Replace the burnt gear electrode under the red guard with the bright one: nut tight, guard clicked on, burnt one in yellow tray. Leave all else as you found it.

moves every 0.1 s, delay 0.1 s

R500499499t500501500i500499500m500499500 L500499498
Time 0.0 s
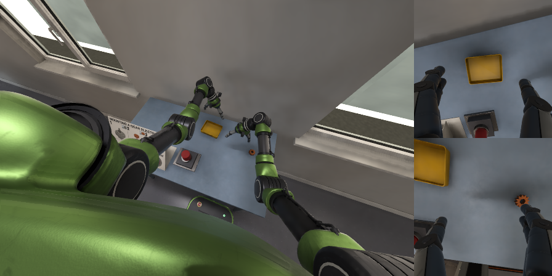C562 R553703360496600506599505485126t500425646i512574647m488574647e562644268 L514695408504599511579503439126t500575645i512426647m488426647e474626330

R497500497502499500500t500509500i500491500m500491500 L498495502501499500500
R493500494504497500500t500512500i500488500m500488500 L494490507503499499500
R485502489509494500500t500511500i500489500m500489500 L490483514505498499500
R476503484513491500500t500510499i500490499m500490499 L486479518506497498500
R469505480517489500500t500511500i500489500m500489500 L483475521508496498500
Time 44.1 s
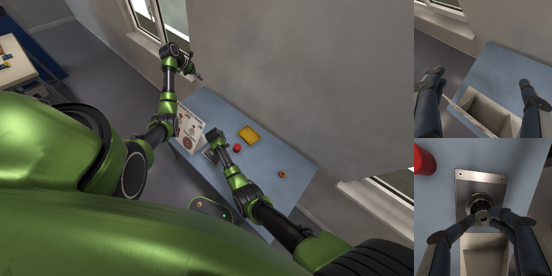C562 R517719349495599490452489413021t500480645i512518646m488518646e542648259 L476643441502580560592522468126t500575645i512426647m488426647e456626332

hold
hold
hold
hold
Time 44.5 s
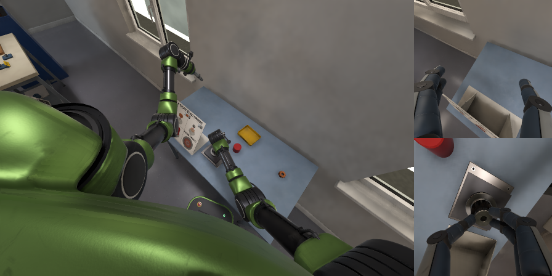C562 R517719349498599490478490403021t500480645i512518646m488518646e544649257 L476643441502580560592522468126t500575645i512426647m488426647e457626333

hold
R501499498500500500500t500510497i500492498m500491498
R501499498500502500500t500499500i500499500m500499500
R501499498500512500500t500499500i500501500m500501500
R501499498500526500500t500498500i500503500m500503500
R501499498500544500500t500497500i500504500m500504500
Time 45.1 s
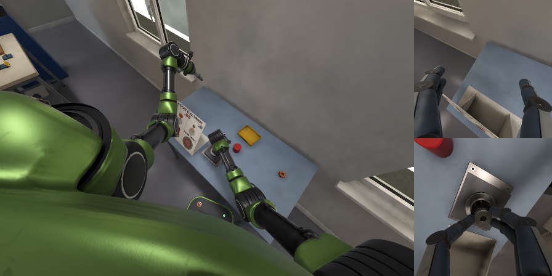C562 R517719349497599490472490404025t500477645i512519646m488519647e544649257 L476643441502580560592522468126t500575645i512426647m488426647e457626333

R502499498500558500500i500504500
R502498499500567500500
R502498499501570499500
R501498499501572499500i500502500m500503500
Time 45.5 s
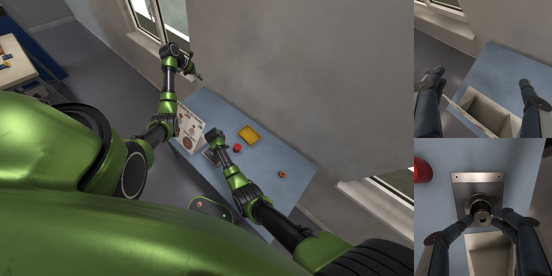C562 R517719348492599492428489431031t500474645i512523646m488522647e541646261 L476643441502580560592522468126t500575645i512426647m488426647e456626332

R501498499500572499500
R501498498500572500500t500499500i500502500
R501498498500572500500
R501498498499572499500
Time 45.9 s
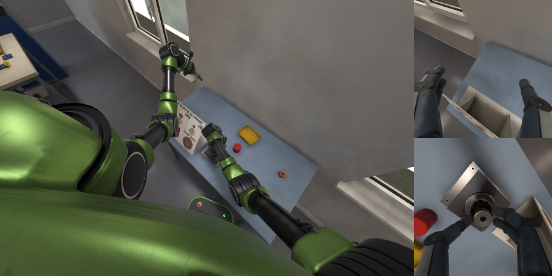C562 R517719348489599502402488514034t500474645i512525646m488525647e537639272 L476643441502580560592522468126t500575645i512426647m488426647e457626332

R501498498499572500500
R501498498499572500500
R501498497499572500500
R501498497499572500500
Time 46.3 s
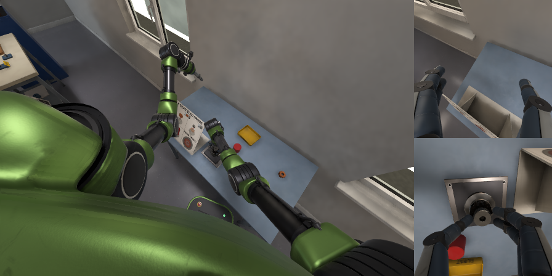C562 R517719348493599509434488574035t500473645i512525646m488525647e537635278 L476643441502580560592522468126t500575645i512426647m488426647e457626332

R500498498499572500500
R500498498499572501500
R500498498500572501500
R500498498500573501500
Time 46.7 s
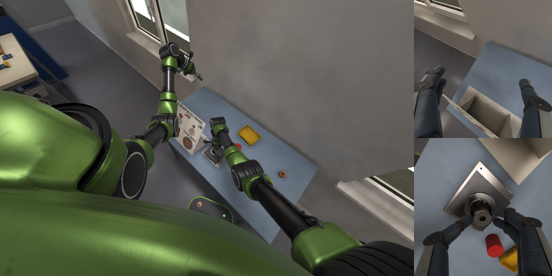C562 R517718348503599511518489598035t500473645i512525646m488525647e541635279 L476643441502580560592522468126t500575645i512426647m488426647e457626332

R500499498500573501500
R500499498500573501500
R500499498500572501500
R500499498500572501500
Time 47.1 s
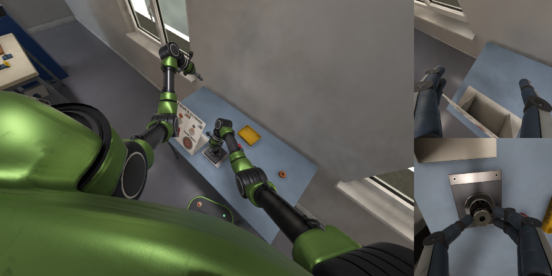C562 R517718349509599507577488562035t500473645i512525646m488525647e545640273 L476643441502580560592522468126t500575645i512426647m488426647e456626332

R500498499501572501500
R501498499501572501500
R500498499501570501500
R500499499501562501500
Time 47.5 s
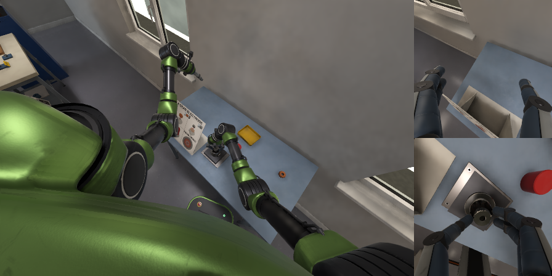C562 R517718349511599497597488477035t500473645i512525646m488525647e547647261 L476643441502580560592522468126t500575645i512426647m488426647e456626332

R499499499501550501500
R500499499501532501500
R500499499501517500500
hold
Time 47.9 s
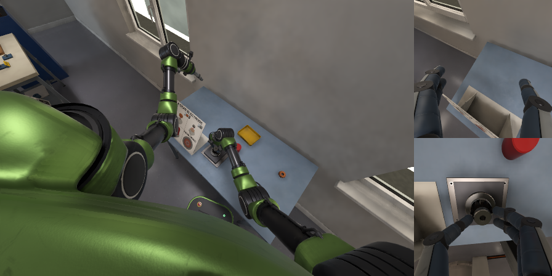C562 R517718349508599492574489433035t500473645i512525646m488525647e547649258 L476643441502580560592522468126t500575645i512426647m488426647e456626333

R500500499501502500500
hold
hold
R501499498
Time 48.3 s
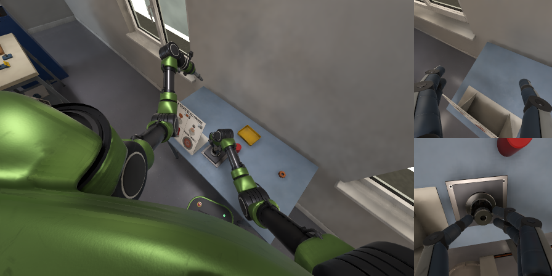C562 R517718349507599493570490429035t500473645i512525646m488525647e547649257 L476643441502580560592522468126t500575645i512426647m488426647e456626332

hold
hold
Rt500504501i500496501m500494500
R501500499499500500500
Rt500504500i500496500
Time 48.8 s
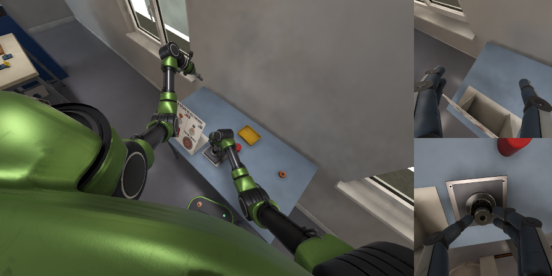C562 R517718349507599493570490429034t500474645i512525646m488525647e547649257 L476643441502580560592522468126t500575645i512426647m488426647e456626332

R500500499t500506500i500494500m500494500
R500501498t500501500i500494500m500494500
Rm500499500
R501501498t500505498i500497498m500496498
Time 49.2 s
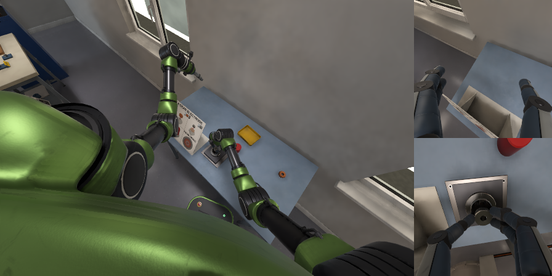C562 R517718349507599492570489429025t500478646i512520647m488519647e547649257 L476643441502580560592522468126t500575645i512426647m488426647e457626332

R501502498500498500500t500514495i500492496m500490496
R500502498500487500500t500522491i500486494m500484494
R500501498500474500500t500518493i500489496m500487495
R501500497500456500500t500518493i500488496m500486495
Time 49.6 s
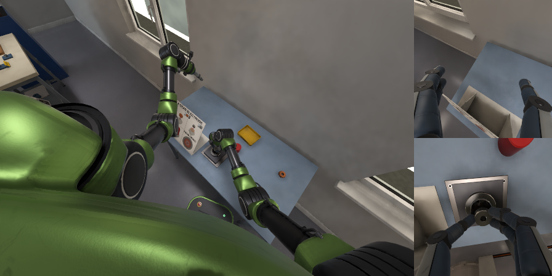C562 R517719349508599493574489434021t500479645i512518646m488518646e547649258 L476643441502580560592522468126t500575645i512426647m488426647e457626332

R501500497500442500500t500519492i500486495m500485494
R501500497500433501500t500521492i500484495m500483494
R501500497500429501500
R501500497500428501500
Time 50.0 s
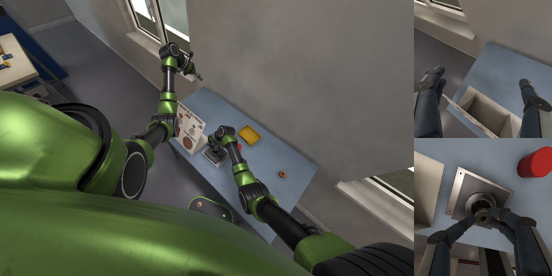C562 R517719348512599499599488490021t500480645i512518646m488518646e547645265 L476643441502580560592522468126t500575645i512426647m488426647e457626332

R502500497499427501500i500485494
R502500498499427501500
R502500498499427500500
R502500498499427500500
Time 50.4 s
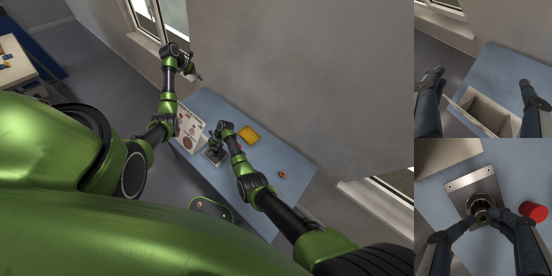C562 R517719349508599508576489564021t500479645i512517646m488518646e545639275 L476643441502580560592522468126t500575645i512426647m488426647e457626333

R502499498499427500500
R502499498499427500500
R502499499499427499500
R502500499499427499500
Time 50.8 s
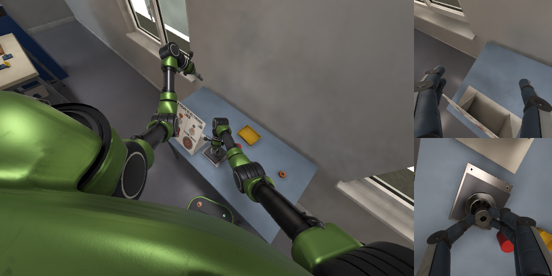C562 R517719348500599511506489599021t500479645i512518646m488518646e540634280 L476643441502580560592522468126t500575645i512426647m488426647e457626333

R502499499499427499500
R502499499500427499500
R502500500500427499500
R501500500500427499500
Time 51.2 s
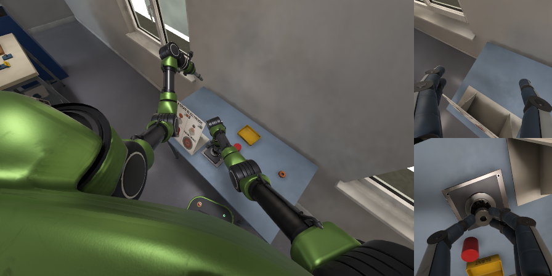C562 R517719348492599508433489573021t500480645i512518646m488518646e537635278 L476643441502580560592522468126t500575645i512426647m488426647e457626333

R501500500500427499500
R501500500501427499500
R501499500501427499500
R500499500501427499500
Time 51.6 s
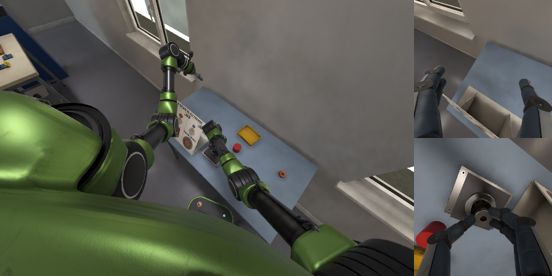C562 R517719349488599499401488502021t500480645i512518646m488518646e537641270 L476643441502580560592522468126t500575645i512426647m488426647e456626333

R500499500501427499500
R500498499501427500500
R500497499501428500500
R500497499502437500500
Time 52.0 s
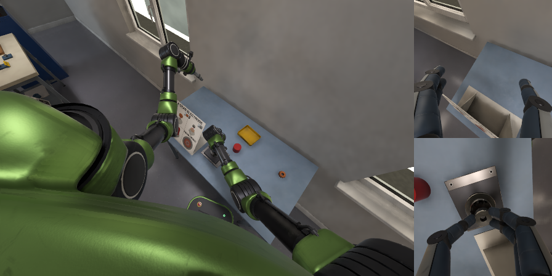C562 R517718348492599491430488430021t500479645i512518646m488518646e541647260 L476643441502580560592522468126t500575645i512426647m488426647e456626332

R500497499502449500500
R500497499502467501500
hold
hold
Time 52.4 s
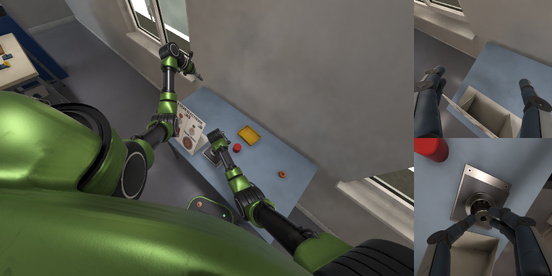C562 R517718348498599489475489404021t500479645i512518646m488518646e544649256 L476643441502580560592522468126t500575645i512426647m488426647e456626332

hold
hold
hold
R501492499
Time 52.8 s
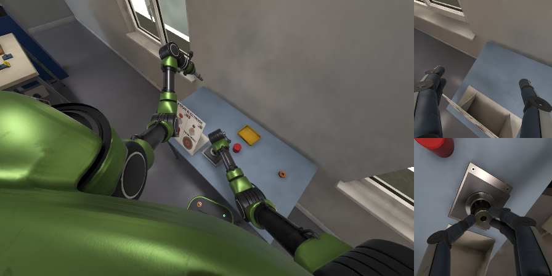C562 R517718349498599490479489403021t500480645i512518646m488518646e544649256 L476643441502580560592522468126t500575645i512426647m488426647e456626332

R502486497
R506482487
R511485474
R517501460500501500500
